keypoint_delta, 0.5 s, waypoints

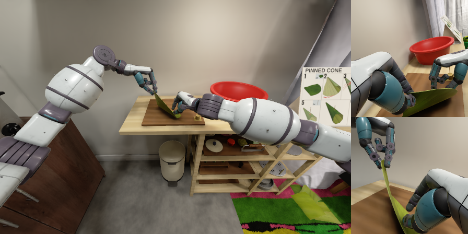R -5 343 549, -48 81 34, -10 -44 89, 1, tips 21 43 154, 24 74 155, 8 54 93. L -119 250 590, 41 91 -7, -75 29 -59, 0, tips 22 -49 152, 25 -65 155, 9 -55 79. Base. Head 0 36. Camera 402, 0 58 81, 100 0 0

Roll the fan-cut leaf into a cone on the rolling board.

R484503489500502496499498504t500499500i500501500m501500499 L491515486500501509502499505t501492497i501507498m500500500 B500500500
